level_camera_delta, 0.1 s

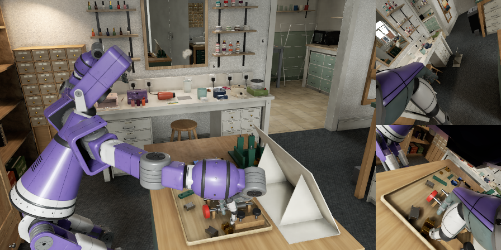R 120 648 768, 0 100 1, -41 0 91, 23, tips 15 20 125, 16 73 126, 6 43 74, -9 40 66. L -408 375 1596, 0 100 0, -57 0 -82, 96, tips 15 12 123, 21 -106 124, 4 -106 125, -13 -107 122. Base. Camera 1580, -1 37 93, 100 2 0

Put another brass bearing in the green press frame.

R500504500500500500499t500500500i500500500m500500501r500500500 L500500500 B500500500
